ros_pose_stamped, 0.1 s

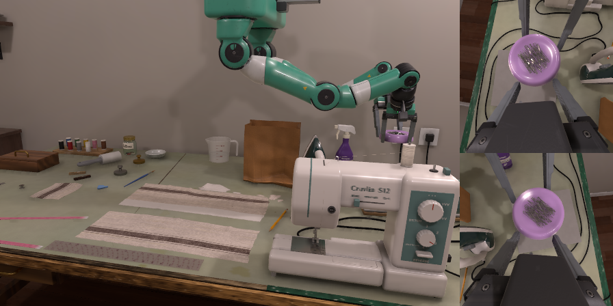R 516 -23 259, 6 44 -90, 99 -13 0, 70. L 507 82 258, 13 -42 -90, -96 -30 0, 69. Base. Camera 312 -1311 530, -28 92 -26, 96 29 1
right_pose: {position: {x: 0.5155, y: -0.0235, z: 0.2590}, orientation: {x: -0.733, y: -0.641, z: -0.171, w: 0.150}}
right_gripper: {position: 0.0699}
left_pose: {position: {x: 0.5069, y: 0.0816, z: 0.2585}, orientation: {x: 0.784, y: -0.578, z: 0.183, w: 0.133}}
left_gripper: {position: 0.0692}
base: {forward: 0.0000, left: 0.0000, turn_left: 0.000}

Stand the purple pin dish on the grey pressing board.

right_pose: {position: {x: 0.5145, y: -0.0196, z: 0.2319}, orientation: {x: -0.730, y: -0.643, z: -0.175, w: 0.154}}
right_gripper: {position: 0.0683}
left_pose: {position: {x: 0.5059, y: 0.0778, z: 0.2314}, orientation: {x: 0.779, y: -0.582, z: 0.187, w: 0.137}}
left_gripper: {position: 0.0682}
base: {forward: -0.0002, left: -0.0003, turn_left: 0.000}
